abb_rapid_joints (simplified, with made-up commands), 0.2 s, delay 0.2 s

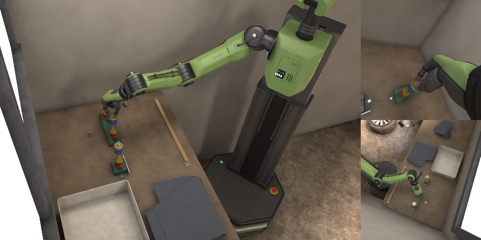R joints 36 39 75 -98 61, 541 -545 981, 0 2 -100, 15 -99 -2, 0, tips 7 36 125, 24 57 126, 7 46 69, -10 42 62. Torso joints 741. Base. Camera 1356 154 2109, -62 -29 -73, -53 84 11
MoveAbsJ [35.8,39.0,74.7,-98.5,61.2], v10, fine, tool0;
g_MoveTo 0.0;
Set_thumb [6.5,36.4,124.8];
Set_index [24.0,56.8,125.5];
Set_middle [6.5,45.5,69.4];
Set_ring [-10.3,42.0,61.7];
Set_torso [741.5];
Set_base [0.0,0.0,0.0];

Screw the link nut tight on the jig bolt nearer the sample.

MoveAbsJ [35.8,39.0,74.7,-98.6,61.3], v10, fine, tool0;
Set_thumb [18.8,46.5,120.8];
Set_index [17.7,47.2,121.5];
Set_middle [6.5,45.4,69.4];
Set_ring [-10.3,41.9,60.9];
